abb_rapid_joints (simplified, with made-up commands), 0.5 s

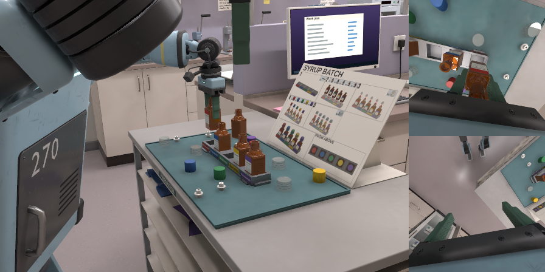R joints 126 18 -73 84 -69 115 -106, 425 -74 400, 0 0 -100, 0 100 0, 110. L joints 83 96 -72 100 -88 88 -148, 329 596 131, 1 0 -100, -47 88 0, 42. Torso joints 494. Base. Camera 425 -631 457, -10 95 -31, 100 9 -5
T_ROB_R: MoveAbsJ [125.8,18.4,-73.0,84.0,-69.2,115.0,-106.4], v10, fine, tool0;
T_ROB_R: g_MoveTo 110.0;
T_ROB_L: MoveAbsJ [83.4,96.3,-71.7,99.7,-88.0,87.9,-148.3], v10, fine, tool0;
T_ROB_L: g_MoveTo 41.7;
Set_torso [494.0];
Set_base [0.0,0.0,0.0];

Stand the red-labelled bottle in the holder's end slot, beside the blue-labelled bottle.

T_ROB_L: MoveAbsJ [80.7,96.0,-74.1,99.8,-88.7,82.8,-148.4], v60, fine, tool0;
T_ROB_L: g_MoveTo 32.7;
Set_base [0.1,0.0,0.0];
